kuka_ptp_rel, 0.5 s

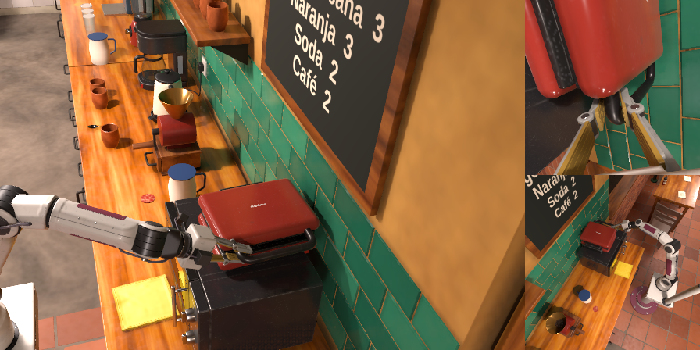R joints 26 21 81 55 34 23, 723 -195 364, 87 10 -48, 48 5 87, 22. Camera 375 -1159 1395, 30 74 -60, 94 -32 7

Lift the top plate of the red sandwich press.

PTP_REL {A1 -3.61, A2 -4.42, A3 -3.78, A4 -7.54, A5 -2.97, A6 -5.67}
GRIP(14.5)
